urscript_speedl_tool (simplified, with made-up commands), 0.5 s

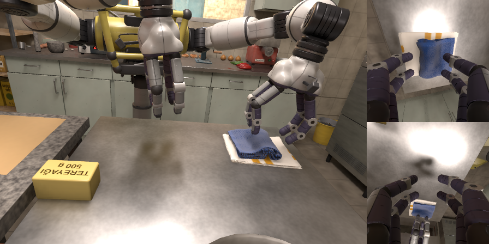R -35 237 630, 14 99 1, -24 2 97, 60, tips 29 -42 235, 29 43 234, -29 43 234, -29 -42 234. L 319 307 655, -18 98 1, -98 -18 6, 91, tips 30 58 234, 29 -58 234, -29 -59 234, -29 58 234. Camera 388, 4 42 91, 100 -9 0

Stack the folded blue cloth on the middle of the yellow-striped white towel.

right: speedl(in_tool([0.000, 0.000, 0.000, 0.00, 0.00, 0.00]), a=5)
right: rq_move(180)
right: set_thumb([0.000, 0.000, 0.000])
right: set_index([0.000, 0.000, 0.000])
right: set_middle([0.000, 0.000, 0.000])
right: set_ring([0.000, 0.000, 0.000])
left: speedl(in_tool([0.003, 0.008, 0.001, 0.07, 0.00, 0.00]), a=5)
left: rq_move(169)
left: set_thumb([0.000, -0.024, 0.000])
left: set_index([0.000, 0.024, 0.000])
left: set_middle([0.000, 0.024, 0.000])
left: set_ring([0.000, -0.024, 0.000])
